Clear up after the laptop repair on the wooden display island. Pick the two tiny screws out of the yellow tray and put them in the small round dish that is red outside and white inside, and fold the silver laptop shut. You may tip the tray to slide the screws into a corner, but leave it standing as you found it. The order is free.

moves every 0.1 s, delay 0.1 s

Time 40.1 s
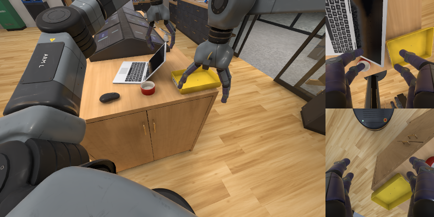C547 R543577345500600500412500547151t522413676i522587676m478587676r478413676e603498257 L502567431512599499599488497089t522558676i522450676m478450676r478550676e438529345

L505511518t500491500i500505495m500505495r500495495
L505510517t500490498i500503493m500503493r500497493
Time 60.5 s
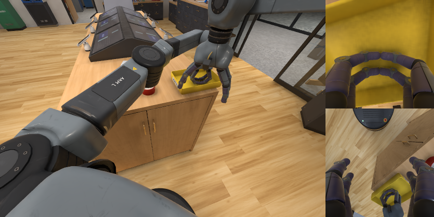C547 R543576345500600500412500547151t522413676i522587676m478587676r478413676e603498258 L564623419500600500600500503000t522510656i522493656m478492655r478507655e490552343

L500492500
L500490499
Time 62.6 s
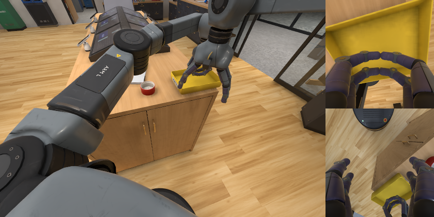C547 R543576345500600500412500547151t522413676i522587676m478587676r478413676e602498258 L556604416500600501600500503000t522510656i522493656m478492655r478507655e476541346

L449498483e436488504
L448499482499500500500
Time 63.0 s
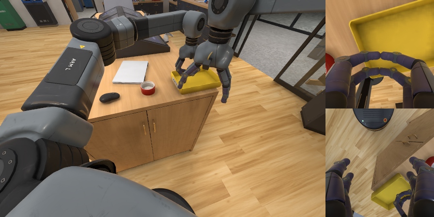C547 R543577345500600500412500547151t522413676i522587676m478587676r478413676e603498257 L536602409500600502600500502000t522510656i522493656m478492655r478507655e448536348

L447501483
L448500483
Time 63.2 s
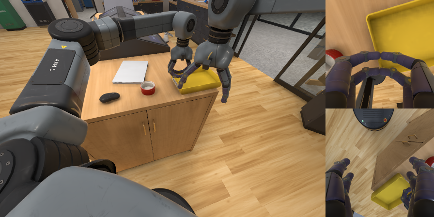C547 R543577345500600500412500547151t522413676i522587676m478587676r478413676e603498257 L524602406500600502600500502000t522510656i522493656m478492655r478507655e435536346

L448501482
L448501483
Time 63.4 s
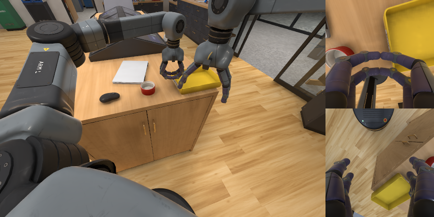C547 R543577345500600500412500547151t522413676i522587676m478587676r478413676e603498257 L513602402500600502600500502000t522510656i522493656m478492655r478507655e424537343

L448501483
L449500484e459508476
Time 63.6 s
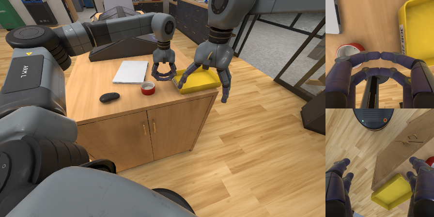C547 R543577345500600500412500547151t522413676i522587676m478587676r478413676e603498257 L502602398500600502600499503000t522510656i522493656m478492655r478507655e413539338

L455500485e466506477
L465501488e474508481
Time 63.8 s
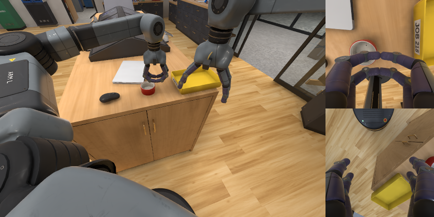C547 R543577345500600500412500547151t522413676i522587676m478587676r478413676e603498257 L491602394500600501600499503000t522510656i522493656m478492655r478507655e403541333

L477501492
L490501497
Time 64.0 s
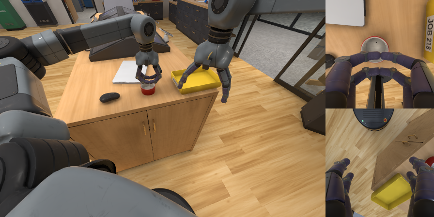C547 R543576345500600500412500547151t522413676i522587676m478587676r478413676e603498258 L483602392501600501600499503000t522510656i522493656m478492655r478507655e397542328

hold
Lt500497499i500505497
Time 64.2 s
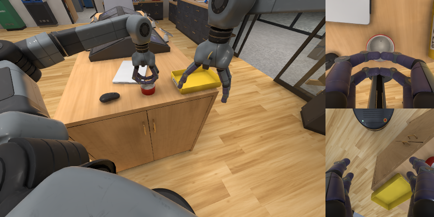C547 R543576345500600500412500547151t522413676i522587676m478587676r478413676e603498258 L480602391500600501600500503000t522510656i522493656m478492655r478507655e395543327

hold
hold
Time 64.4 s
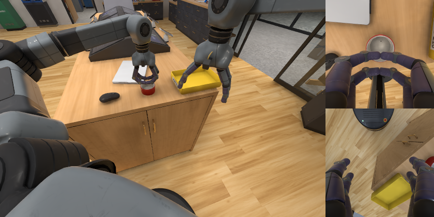C547 R543576345500600500412500547151t522413676i522587676m478587676r478413676e603498257 L480602391500600501600500503000t522510656i522493656m478492655r478507655e395543327

hold
L499500500
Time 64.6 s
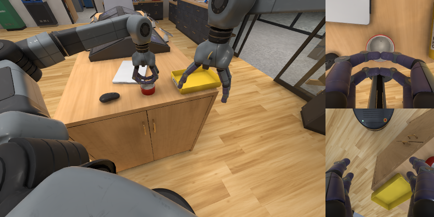C547 R543576345500600500412500547151t522413676i522587676m478587676r478413676e603498257 L480602391500600500600500503000t522510656i522493656m478492655r478507655e396543327

hold
hold
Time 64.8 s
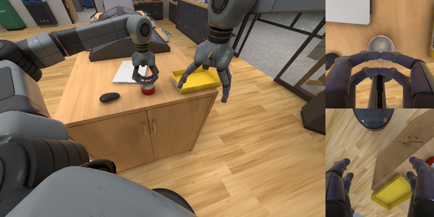C547 R543576345500600500412500547151t522413676i522587676m478587676r478413676e603498257 L480602391500600500600500503000t522510656i522493656m478492655r478507655e396543327

L499507505
L498514510
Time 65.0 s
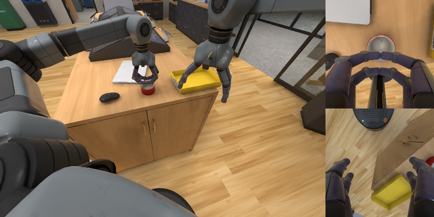C547 R543576345500600500412500547151t522413676i522587676m478587676r478413676e603498257 L480603391500600500600500503000t522510656i522493656m478492655r478507655e395543327

L498517511
L498516509
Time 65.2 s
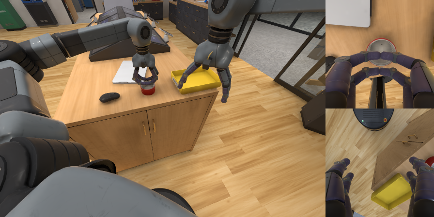C547 R543576345500600500412500547151t522413676i522587676m478587676r478413676e603498258 L479606394500600500600500503000t522510656i522493656m478492655r478507655e396543328

L499514505t500496498
L500510501
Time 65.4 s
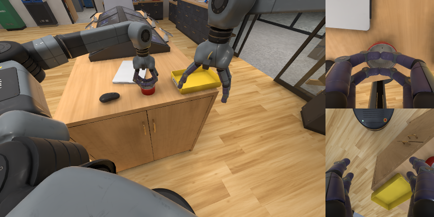C547 R543576345500600500412500547151t522413676i522587676m478587676r478413676e603498257 L479610395500600500600500503000t522510656i522493656m478492655r478507655e397544328

L500505499i500506497
Lm500505498
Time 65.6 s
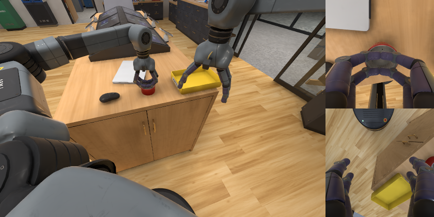C547 R543576345500600500412500547151t522413676i522587676m478587676r478413676e603498257 L479612395500600500600500503000t522508656i522494655m478492655r478507655e397544328

Li500504498
hold
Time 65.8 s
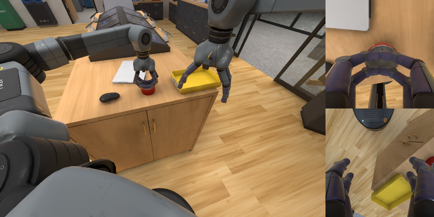C547 R543576345500600500412500547151t522413676i522587676m478587676r478413676e603498257 L479612395500600500600500503000t522508656i522494656m478492655r478508655e397545328

Lt500497498
hold
